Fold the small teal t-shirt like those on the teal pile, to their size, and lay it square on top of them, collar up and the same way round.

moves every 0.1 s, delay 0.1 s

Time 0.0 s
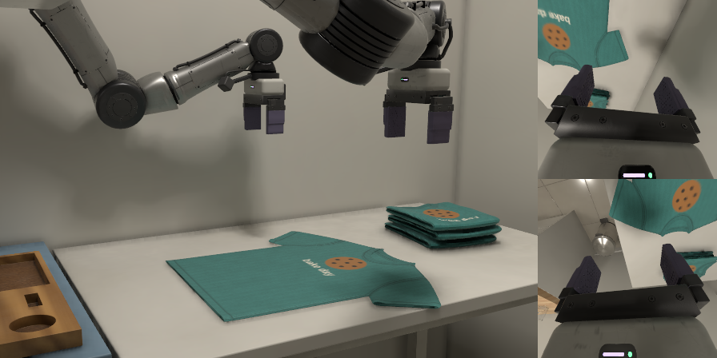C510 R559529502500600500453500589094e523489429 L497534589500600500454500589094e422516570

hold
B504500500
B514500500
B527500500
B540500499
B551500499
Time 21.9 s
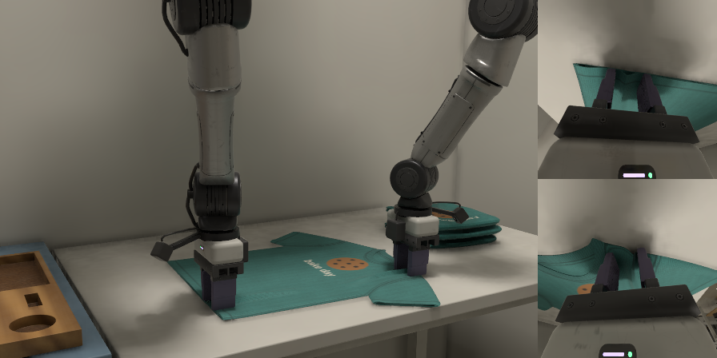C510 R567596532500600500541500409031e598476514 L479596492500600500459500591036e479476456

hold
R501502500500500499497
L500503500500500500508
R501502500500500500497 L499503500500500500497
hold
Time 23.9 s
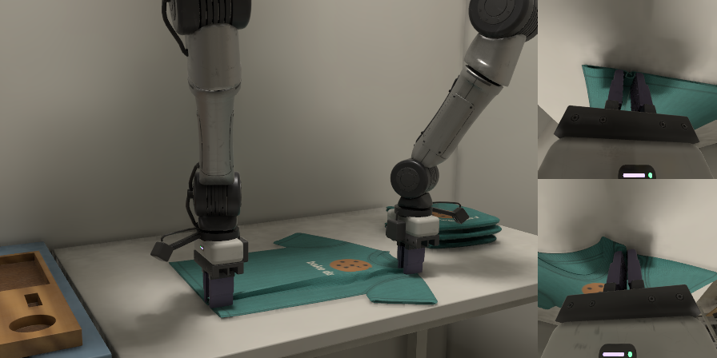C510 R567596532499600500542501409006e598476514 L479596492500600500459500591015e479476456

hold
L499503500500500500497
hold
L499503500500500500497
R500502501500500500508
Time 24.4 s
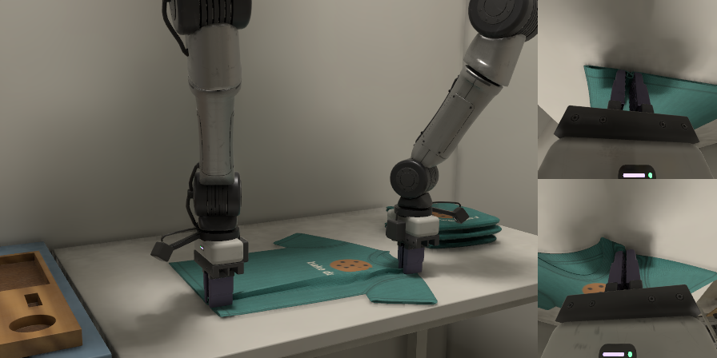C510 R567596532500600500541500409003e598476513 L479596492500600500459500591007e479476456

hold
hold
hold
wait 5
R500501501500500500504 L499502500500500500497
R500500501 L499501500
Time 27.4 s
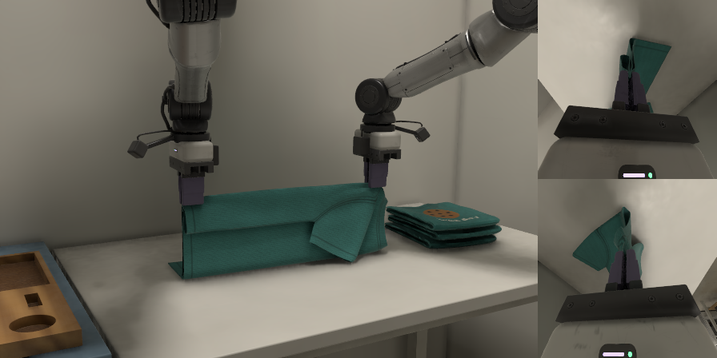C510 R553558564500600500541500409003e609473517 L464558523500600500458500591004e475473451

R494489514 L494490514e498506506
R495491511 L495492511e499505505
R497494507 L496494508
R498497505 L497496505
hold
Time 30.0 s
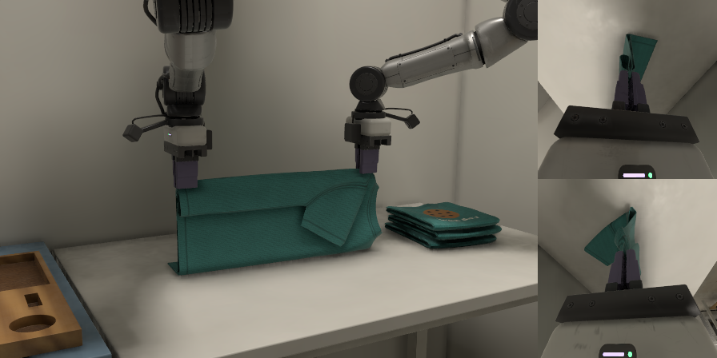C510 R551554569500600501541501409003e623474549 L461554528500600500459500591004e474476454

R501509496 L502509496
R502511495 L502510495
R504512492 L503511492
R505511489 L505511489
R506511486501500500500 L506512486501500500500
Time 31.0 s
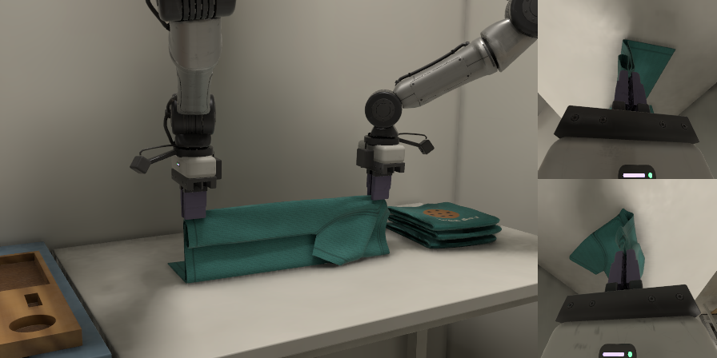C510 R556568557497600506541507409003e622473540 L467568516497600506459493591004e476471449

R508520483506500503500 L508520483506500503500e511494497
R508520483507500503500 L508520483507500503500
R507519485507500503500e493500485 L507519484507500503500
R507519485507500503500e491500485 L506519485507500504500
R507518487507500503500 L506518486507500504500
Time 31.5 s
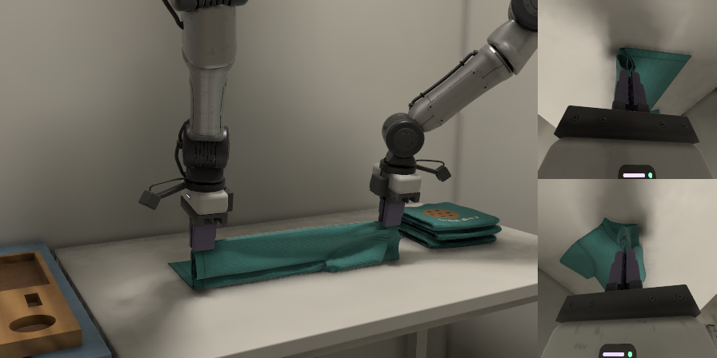C510 R560579548492598519541520411003e618473530 L471579507492598518459480589004e481469449

R507517484507500503500 L507516485507500503500
R507515484508500504500 L507515484507500503500
R507513485509500504500 L507514485508500504500
R508512486508500503500 L508513485508500504500
R508512485507500503500 L507512485507500504500
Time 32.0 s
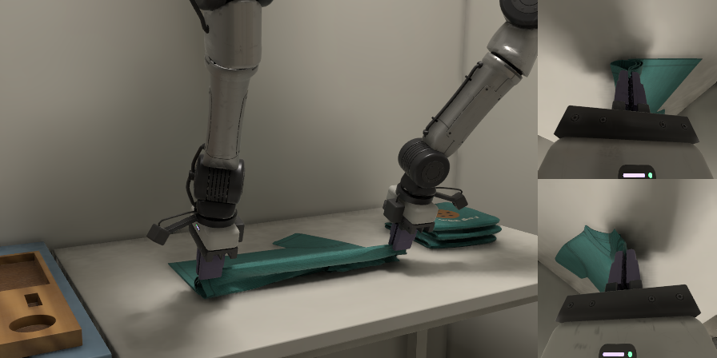C510 R564587540485593533539536415003e608472516 L475588499485593532461464585004e491469454

R507511486507500503500 L506511487507500503500
R506510486507500502500 L506509487506500503500
R505508488506500502500 L506507487505500503500
R505506490505500503500 L506505489505500502500e502505508
R505503491503500502500 L505504490503500502500e498504503
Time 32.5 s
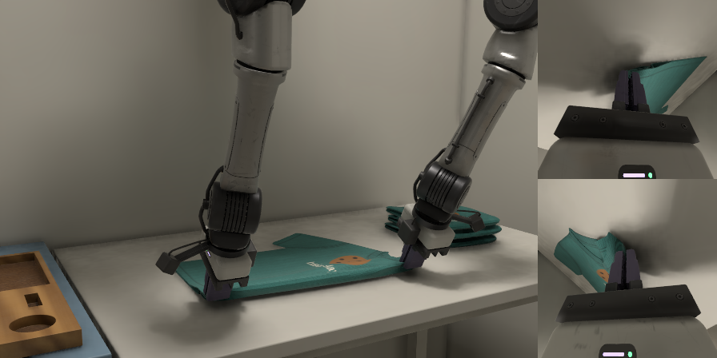C510 R568593532481588543537547420003e604476518 L478593491480588543464452580004e497472461

R503502492 L502503491501500501500e498502501
R502501494 L502502494e499501500
R501501497 L501501497e498500499
L501500498
R500500500 L500500499
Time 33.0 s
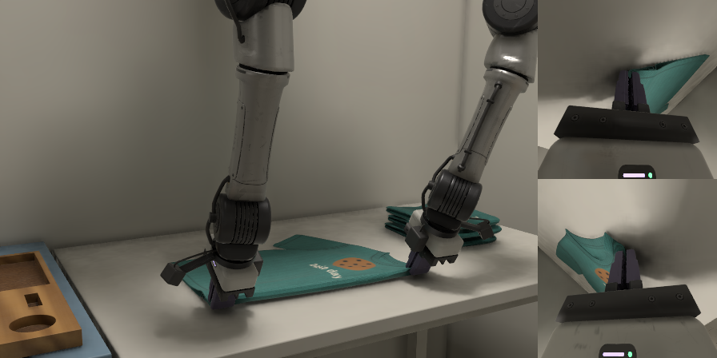C510 R569594529480587545536549421003e603476518 L480594488479587545464450579004e496472461

hold
hold
hold
R500500500501500500516 L500500500500500500515
hold
hold
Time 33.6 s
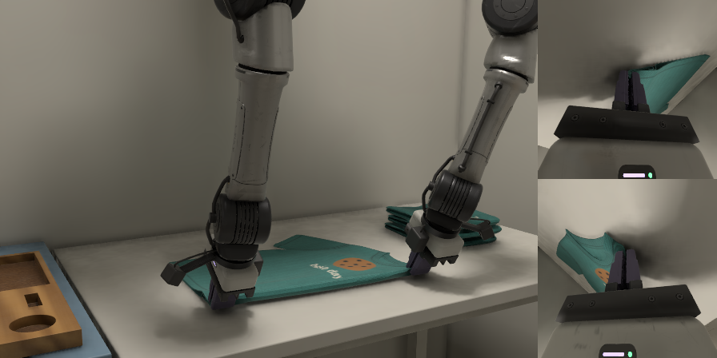C510 R569594529480587545536550421005e603476518 L480594488480587545464451579004e496472461

hold
hold
hold
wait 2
R501498499 L501498499
R502496497 L501495498
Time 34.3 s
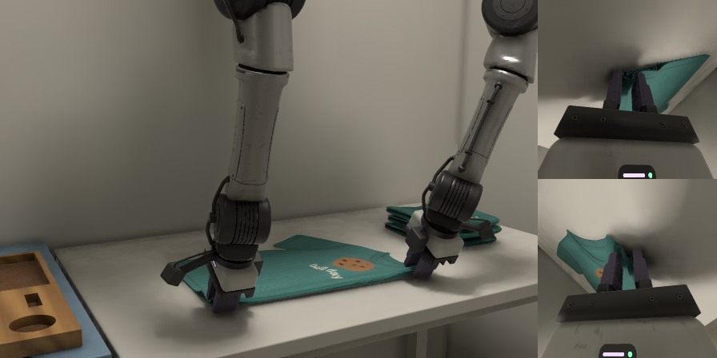C510 R569594529480587546536550421019e604476518 L480594488480587545464451579019e496472461

R503492495 L502492496
R502489495 L502490494
R503487493498500500500 L503487493499500499500
R503485493496500499500 L504485493497500499500
R502482495494500497500 L502482495495500498500
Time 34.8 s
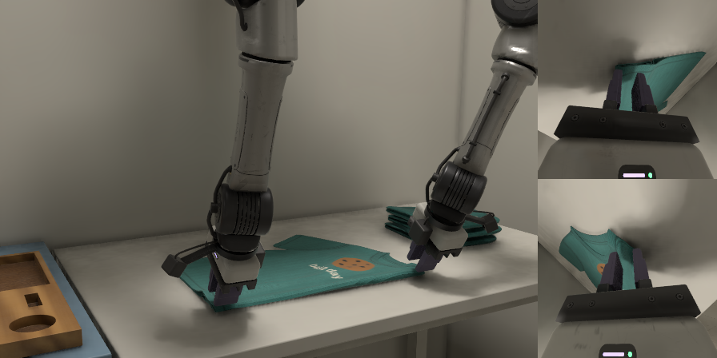C510 R570588526480588544536548420019e608470513 L481588485480588544464452580019e498466455

R500480500493500496500 L500479500493500497500
R497480507493500496500e505479480 L496480506492500496500
R495481513493500497500e513488498 L495482511492500496500
R492483518492500497500e525497521 L493483517492500496500
R490484522491500496500e529505537 L490484523491500496500
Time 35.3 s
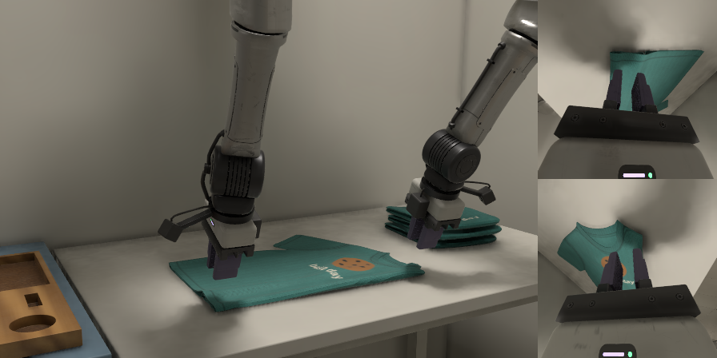C510 R569578529486594531538535414019e615462510 L480578487486594531461466586019e494458444

R487485528490500495500e524510543 L486485529490500496500
R484487534489500495500e516514544 L484487535490500495500
R482491537488499495500e508517543 L483490539490500495500
R481494539489499496500e501519540 L481494541490500495500
R482496540491500496500e496519537 L481496541491500496500
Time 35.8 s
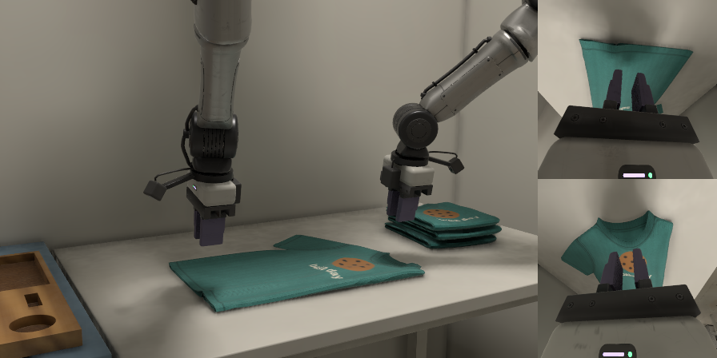C510 R561571546495599512542513410019e622470533 L472570505494599513459486590019e481466446

R483498538493501497500 L482498538493500497500
R484500535494500498500 L484500534494500497500e491525525
R486502529495500498500 L486502528495500498500
R490503523497500498500 L490504522497500499500
R493504515 L493504516499500499500
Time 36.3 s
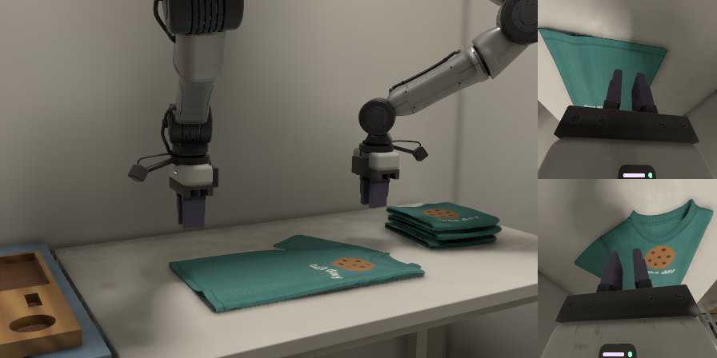C510 R553570565500600501542501409019e617478547 L463570524499600501459499591019e476479458

R496504509 L496503510
R498502504
R499500501
L500500500
hold
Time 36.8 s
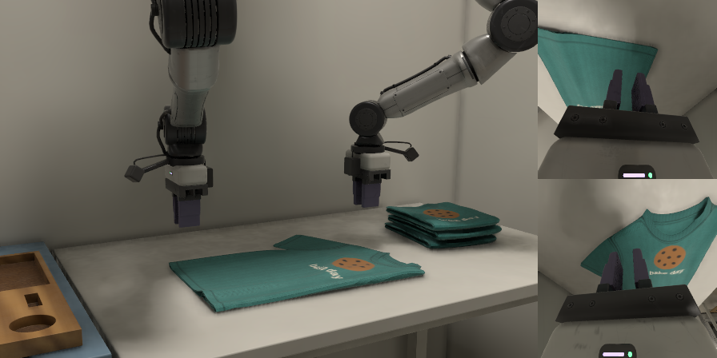C510 R551571569500600500542500409019e616480549 L462571528500600500459500591019e475480460

R500504499500500500525 L500504499500500500525
R500513497 L501513496
R500521496 L502521495
R500524496 L502524495
R501524496 L502524495
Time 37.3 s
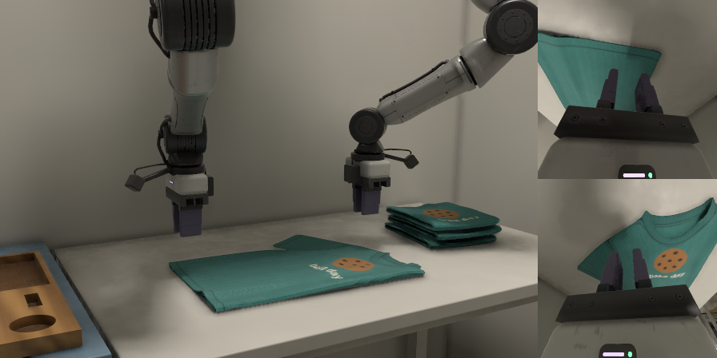C510 R551578567500600500542500409026e612482548 L462578526500600500459500591038e474482463

R500524496 L502524495
R500524496 L502524494
R500524496 L502524495e502507512
R500521496 L502521496e502506512
R500515498 L502515498
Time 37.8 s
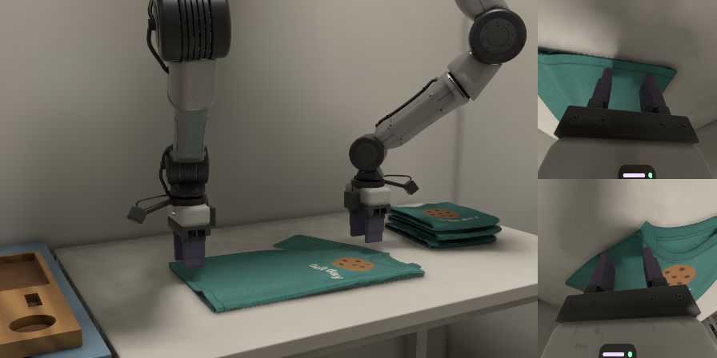C510 R551591565500600500542500409044e605487548 L463591523500600500459500591044e473486469

R500510500 L500509499
R500507500 L500506500
R500504500 L500505500
R500503500 L500504500
hold
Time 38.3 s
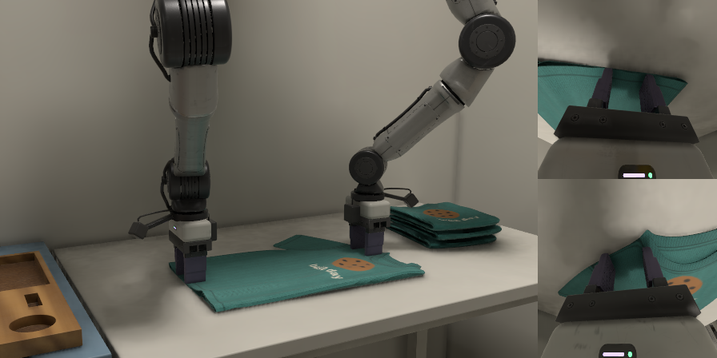C510 R551596565500600500542500409044e602488549 L463596523500600500459500591044e472487471

R500502500
hold
hold
R500502500500500500497 L500503500500500500497
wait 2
R500502500500500500496
L500503500500500500497
R501502500500500500497
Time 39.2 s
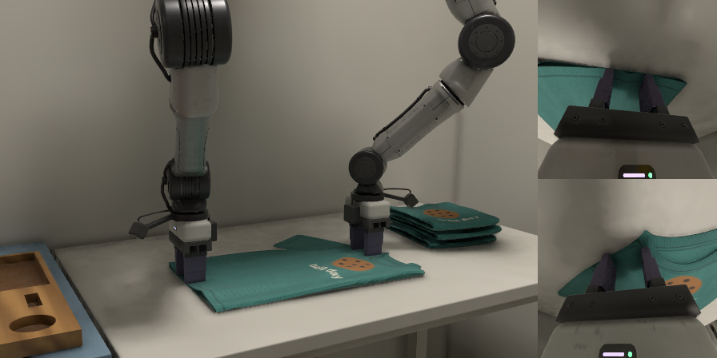C510 R551596565500600500542500409041e602488549 L463596523500600500459500591038e473487471

L500503499500500500497
R501502500500500500497
L500503499500500500497
R500502500501500500497
L500503499500500500497
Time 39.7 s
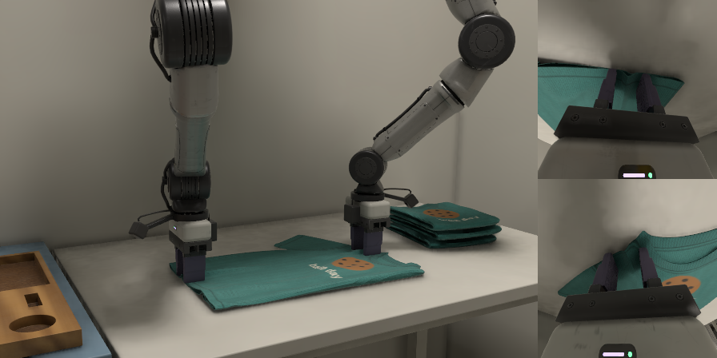C510 R551596565500600500542500409033e602488549 L463596523500600500459500591033e473487471

R500502500500500500497
L500503499500500500497
R501502501500500500497
L500503499500500500497
R500502501500500500497
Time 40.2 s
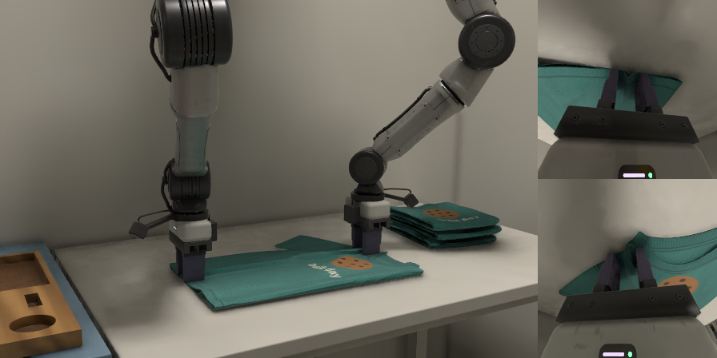C510 R551596565500600500542500409027e602488549 L463596523500600500459500591026e473487471

L500503499500500500497
R501502501501500500497
L500503500500500500497
R501502500500500500497
L500503500500500500497
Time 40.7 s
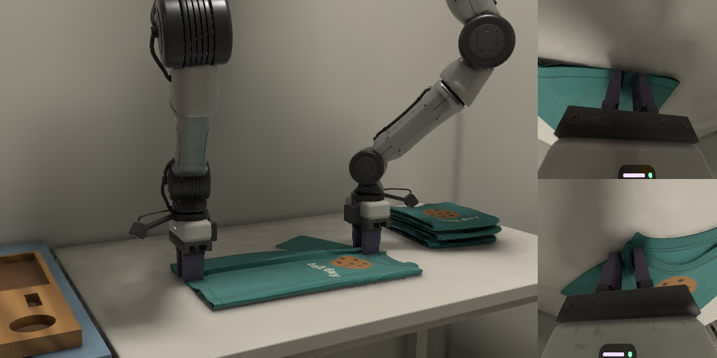C510 R551596565500600500542500409019e602488549 L463596523500600500459500591021e473487471

R500502501500500500497
L500503499500500499497
R500502501501500500497
L500503499500500500497
R501502501500500500497
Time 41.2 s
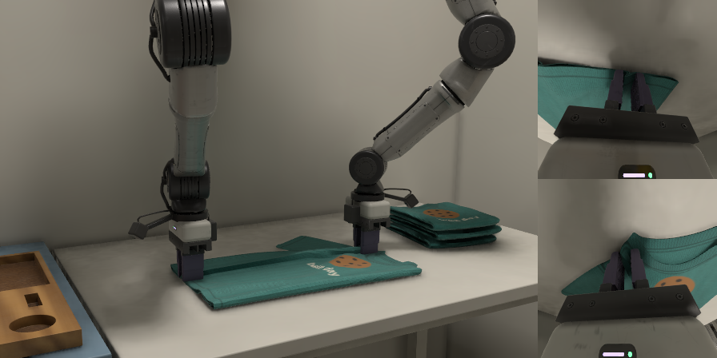C510 R551596565500600500542500409014e602488549 L463596523500600500459500591014e472487471

L500503499500500500497
R501502501500500500497
L500503499499500500497
R500502501501500500497
L500503499500500500497
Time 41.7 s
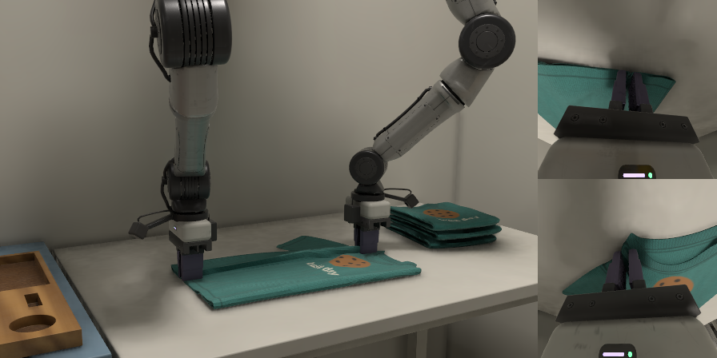C510 R551596565500600500542500409005e602488549 L463596523500600500459500591009e472487471

hold
R501502500
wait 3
R501502500500500499497 L500502499500500500497
R501501500 L500501498
R501498499500500500500 L501499498
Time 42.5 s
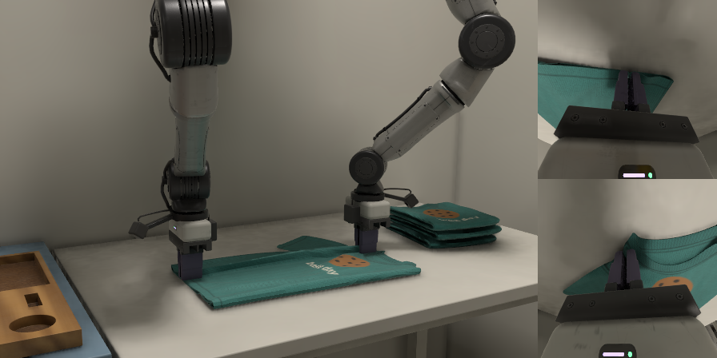C510 R551596565500600500542500409004e602488549 L463595523500600501459499591004e472487471

R502495498500500500504 L501495497499500500504
R503490496 L501491495
R504487495 L501487493500500500500
R505485492 L503485490
R506483490 L504483488
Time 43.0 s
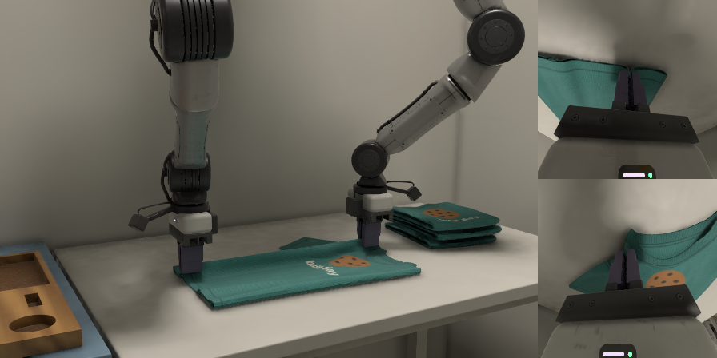C510 R552590562500600500542500409004e607485547 L464590520500600500459500591004e474484465

R507481488 L506481487
R507480486 L507479485
R507479484 L508479483
R507478482 L508478482
R509478482 L508478481e511480479
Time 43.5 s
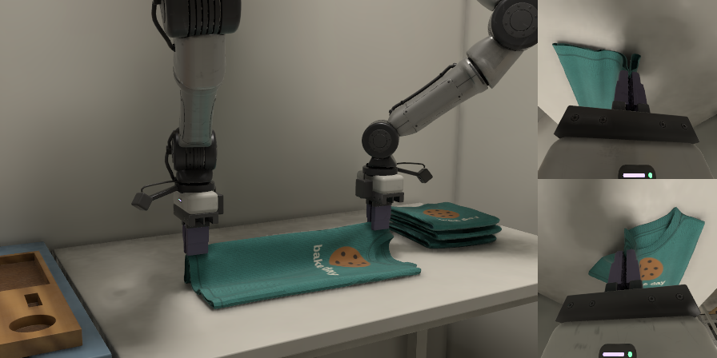C510 R556578554500600500542500409004e616478541 L468578512500600500459500591004e477475454

R509478481 L509478480
R509478480 L510479479
R509479480 L509479479
R509480481e512483485 L509480479
R509481481 L510481480
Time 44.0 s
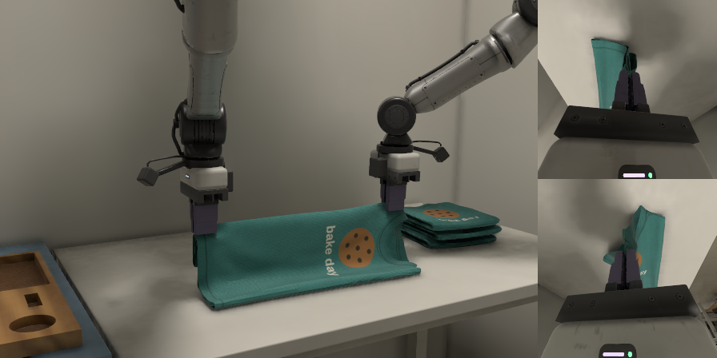C510 R561566544500600500542500409004e624469534 L473566501500600500459500591004e481463443

R509481481 L510481480
R509482482 L509482481
R508484483 L508484482
R507485484 L507486483
R506487486 L507487485e496483488
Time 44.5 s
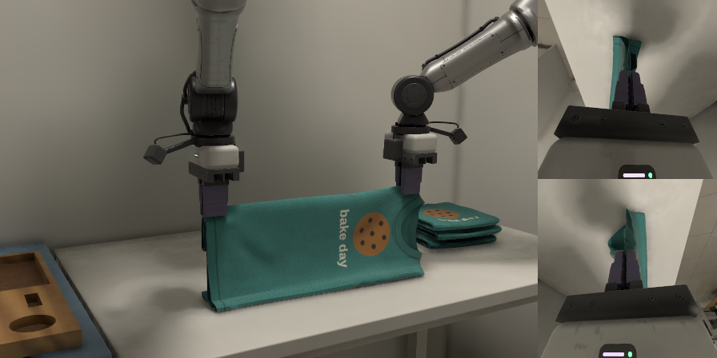C510 R566556534500600500542500409004e630460528 L478557490500600500459500591004e484451435

R506489488 L506489488e472490485
R504491491 L504491490e460495486
R502493493 L502493492e467497491
R502495495 L502495495e480498495
R502497497 L501498497e490499498
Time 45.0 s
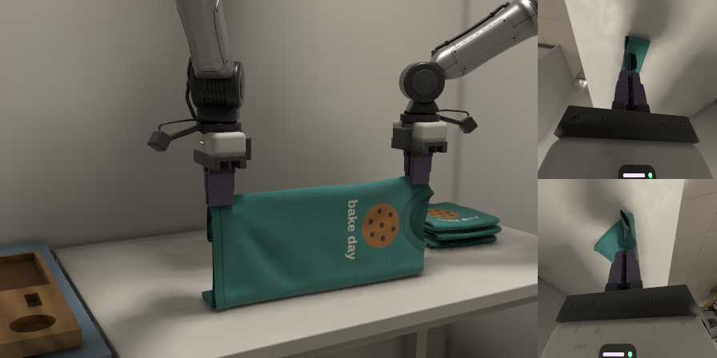C510 R568552529500600500542500409004e632455526 L480552485500600500458500591004e470447429

Le496499499
L500500499
hold
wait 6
R501503498 L500503500
R502506496 L500506500
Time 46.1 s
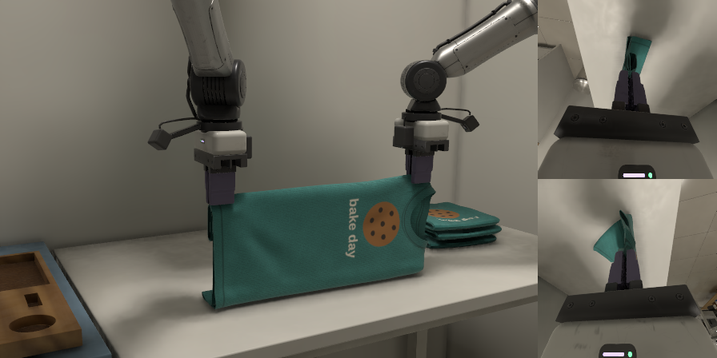C510 R568552529500600500542500409004e632455526 L480552485500600500459500591004e469447429

R502508496 L501507499
R502509496 L501508499
R501509498 L499510501
R500510500 L498510503
R498510505499500500500 L497510506499500499500
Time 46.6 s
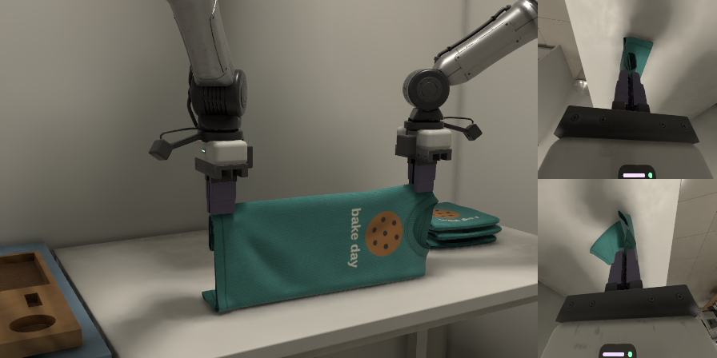C510 R569556527500600500542500409004e630457525 L480556485500600500458500591004e469450431

R497511508497500499500 L496511509498500499500
R494513513496500499500 L493513514497500499500
R493514515496500498500 L493514516496500498500
R492516517495500497500 L492516518495500497500
R491517518494500497500 L491518518494500497500
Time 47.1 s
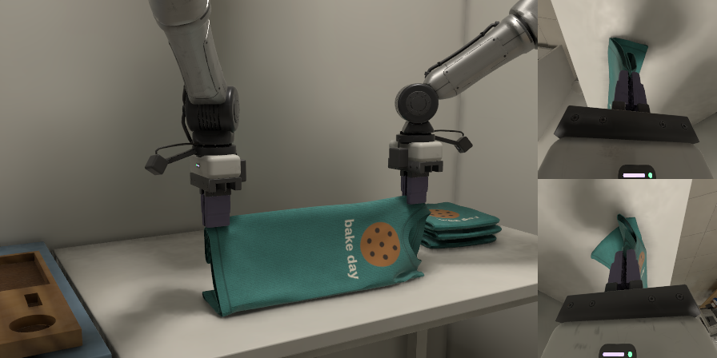C510 R566563533503600494542494409004e626465531 L478563491503600495459506591004e465461438

R492519519494500497500 L491519519494500497500
R492520518494500497500 L492519519494500497500
R492520517493500497500 L492520518493500497500
R492520517493500497500 L491520518493500497500
R493519517493500497500 L492519517493500497500e497523527
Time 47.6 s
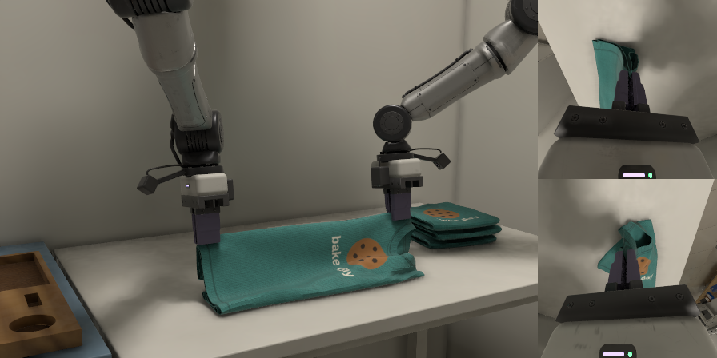C510 R562574543508598482541481411004e618476541 L473574501508598483459519589004e461475451

R493519516493500497500 L492519516493500497500e498522527
R493518516493500497500 L493518517493500497500
R492517516492500497500 L492516517493500497500
R493515516492500497500 L492515516493500497500
R493514516493500497500 L493515516492500497500
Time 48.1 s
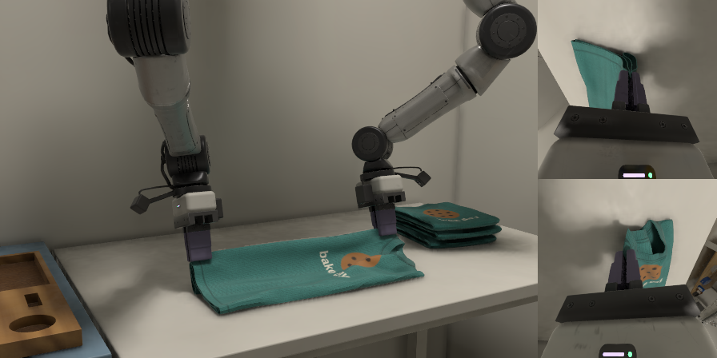C510 R558584552514594469539466415004e608485551 L469584511514594470461533586004e459486466

R493513516494500496500 L493514516493500497500
R493512515494500497500 L493512515494500497500
R494511513495500498500 L493510513495500497500
R495510513495500497500 L494509512495500497500
R495508511496500497500 L495508511495500498500
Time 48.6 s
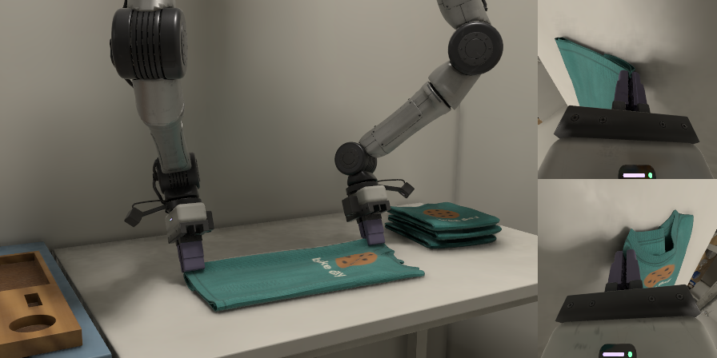C510 R554591560519589459537455419004e597491559 L465591519519589459463545581004e456493481

R495506510497500498500 L495506510496500499500
R497503506 L497503507
R498502505 L498502504
L499501502
L499501502
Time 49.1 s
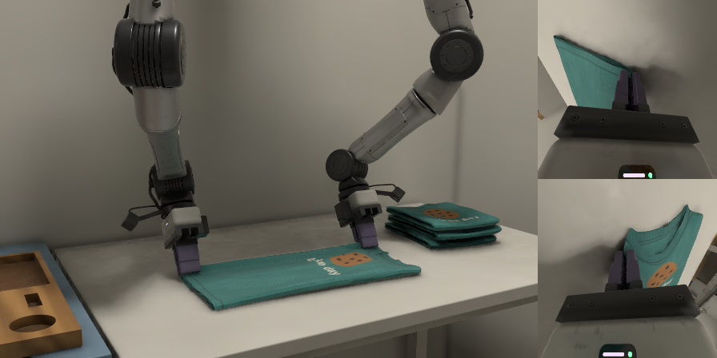C510 R552594564521587455536450421004e592493562 L463594523520587455464550579004e455495487

R500500501
hold
hold
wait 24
R500500502
R499500503 L500500501
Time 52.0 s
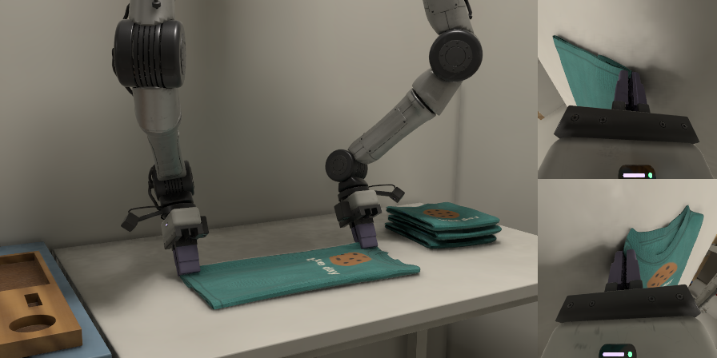C510 R552594564521587455536451421004e592493562 L463594523520587455464550579004e455495487

R498500504
R498500503 L500500501
hold
hold
R500500500499500500515 L500500500500500500515
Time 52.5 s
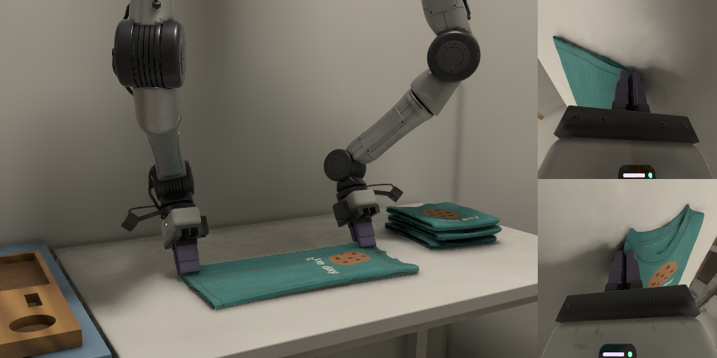C510 R551594565521587455536451421004e592493563 L463594523520587455464550579004e455495487

hold
hold
hold
hold
hold
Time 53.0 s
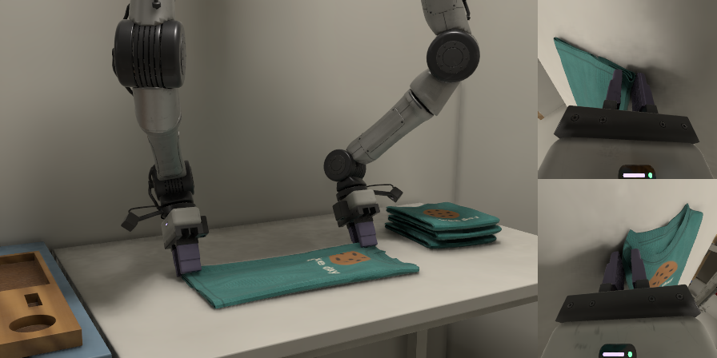C510 R551594565521587454536450421019e591493563 L463594523520587455464550579019e455495487

hold
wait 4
Re503498507
Re505497516
Re505497519
Re503497519
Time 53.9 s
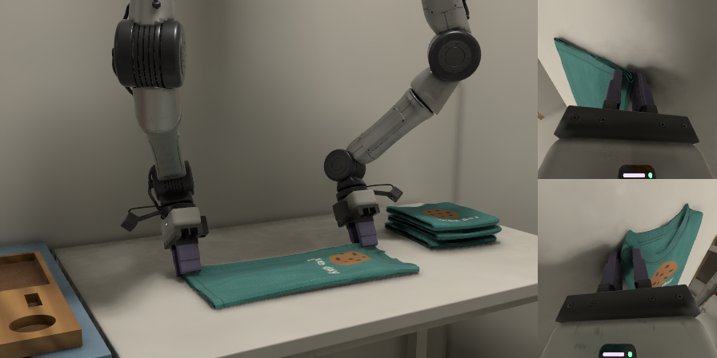C510 R551594565521587455536450421019e593492568 L463594523520587455464550579019e455495487

Re503497517 L500500500
R500498501 L499498502
R499495503 L498495503
R498491504 L498492504
R497489505 L498489505
